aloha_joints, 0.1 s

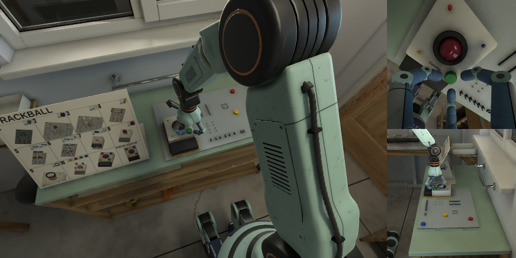R joints -10 27 108 -3 35 91, 436 86 65, -1 0 -100, 20 -98 0, 38, tips 0 -27 133, 24 13 132, -23 13 133. Torso joints 172. Base. Head -17 57. Camera 46 189 698, 52 -16 -84, -30 -95 0
[-0.182, 0.469, 1.888, -0.058, 0.608, 1.596, 0.27, 0.000, -0.027, 0.133, 0.024, 0.013, 0.132, -0.023, 0.013, 0.133, 0.172, 0.000, 0.000, 0.000, -0.301, 0.999]

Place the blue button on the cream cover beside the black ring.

[-0.182, 0.462, 1.885, -0.058, 0.618, 1.595, 0.27, 0.000, -0.027, 0.133, 0.024, 0.014, 0.132, -0.024, 0.014, 0.133, 0.172, 0.000, 0.000, 0.000, -0.301, 0.998]
